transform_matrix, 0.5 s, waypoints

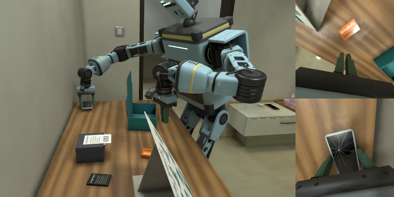R 551 -422 806, 0 0 -100, 97 -24 0, 68. L 389 273 944, -7 2 -100, 0 -100 -2, 7. Base. Camera 872 984 1333, -46 -82 -33, -88 48 2
right matrix: 0.240 0.971 0.000 0.551 0.971 -0.240 -0.003 -0.422 -0.003 0.001 -1.000 0.806; gripper: 0.068
left matrix: 0.998 0.002 -0.067 0.389 0.004 -1.000 0.021 0.273 -0.067 -0.021 -0.998 0.944; gripper: 0.007
base: 0.000 0.000 0.000

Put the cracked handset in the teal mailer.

right matrix: 0.239 0.971 -0.001 0.542 0.971 -0.239 -0.003 -0.416 -0.003 0.000 -1.000 0.832; gripper: 0.063
left matrix: 0.998 0.002 -0.067 0.388 0.004 -1.000 0.021 0.273 -0.067 -0.021 -0.998 0.945; gripper: 0.008
